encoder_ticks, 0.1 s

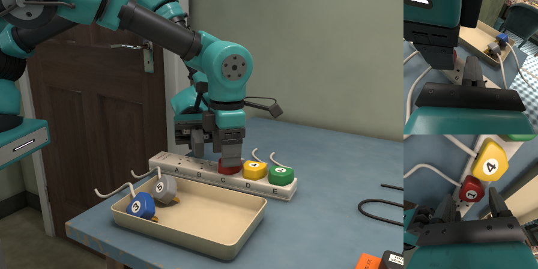R joints -23 68 59 -21 62 6, 767 32 67, 0 0 -100, 48 -88 0, 67. L joints 3 56 88 90 51 33, 702 46 70, 42 -88 -22, -90 -43 0, 0. Camera 953 -710 390, -29 89 -34, 95 30 -1
1788,2825,2723,1809,2757,2112,67,2087,2687,3048,3073,2626,2425,0

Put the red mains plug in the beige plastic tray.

1794,2837,2728,1804,2738,2114,67,2092,2709,3031,3073,2630,2418,0
